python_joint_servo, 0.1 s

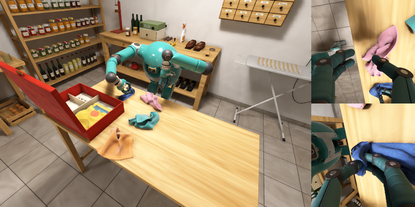R joints 121 26 -77 43 126 -115 57, 504 -7 38, -67 8 -74, 74 -8 -67, 0, tips 0 -7 145, 12 8 147, -12 7 145. L joints 113 88 -53 114 -69 106 48, 443 273 139, -1 -1 -100, 99 -17 -1, 35, tips 0 27 145, 12 -25 147, -12 -26 147. Torso joints 328. Base. Camera 1271 660 714, -68 -37 -63, -51 86 5
right.servo_j([2.109, 0.462, -1.346, 0.752, 2.207, -2.014, 0.994])
right.gripper.move(0.000)
right.move_thumb(0.000, -0.007, 0.145)
right.move_index(0.012, 0.008, 0.147)
right.move_middle(-0.012, 0.007, 0.145)
left.servo_j([1.980, 1.540, -0.926, 1.995, -1.202, 1.856, 0.842])
left.gripper.move(0.035)
left.move_thumb(0.000, 0.027, 0.145)
left.move_index(0.012, -0.025, 0.147)
left.move_middle(-0.012, -0.026, 0.147)
torso.move(0.328)
base.move(0.000, 0.000, 0.000)

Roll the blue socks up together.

right.servo_j([2.112, 0.487, -1.343, 0.808, 2.197, -1.984, 1.015])
right.move_thumb(0.000, 0.002, 0.139)
right.move_index(0.012, 0.001, 0.143)
right.move_middle(-0.012, 0.002, 0.142)
left.servo_j([1.980, 1.540, -0.926, 1.996, -1.202, 1.856, 0.842])
